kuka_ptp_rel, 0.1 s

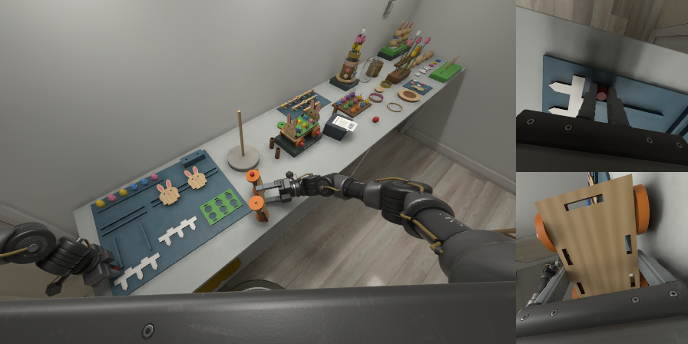R joints 49 24 -93 59 -12 50 -53, 502 -27 73, -8 98 -18, 2 -18 -98, 99. L joints 64 76 -122 114 -37 -25 64, 255 484 25, 0 0 -100, 79 61 0, 17. Torso joints 814. Base. Camera 124 -2 750, 59 -2 -81, -3 -100 0

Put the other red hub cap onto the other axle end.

R: PTP_REL {A1 0.02, A2 -0.05, A3 0.00, A4 -0.11, A5 -0.01, A6 0.07, A7 0.02}
R: GRIP(89.5)
L: PTP_REL {A1 1.42, A2 -1.06, A3 1.07, A4 3.04, A5 -3.35, A6 -1.64, A7 3.24}
L: GRIP(0.0)
